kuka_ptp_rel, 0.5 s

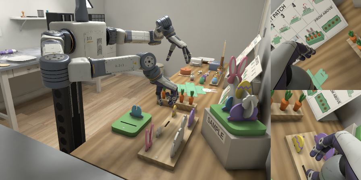R joints 80 43 -82 99 73 -55 18, 598 -103 108, 1 3 -100, 75 66 3, 25, tips 15 27 124, 24 68 126, 7 67 125, -10 40 66, -21 39 59. L joints 81 57 -62 118 64 -90 56, 536 229 229, 0 0 -100, -100 0 0, 96, tips 15 12 123, 21 -106 124, 4 -106 125, -13 -107 122, -28 -104 102. Torso joints 633. Camera 855 -882 471, -44 83 -36, 88 47 3

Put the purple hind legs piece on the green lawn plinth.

R: PTP_REL {A1 1.90, A2 -17.79, A3 -0.57, A4 -19.69, A5 -16.28, A6 -13.38, A7 31.36}
R: GRIP(25.4)
L: PTP_REL {A1 0.04, A2 -0.01, A3 0.02, A4 0.09, A5 0.01, A6 -0.07, A7 0.07}
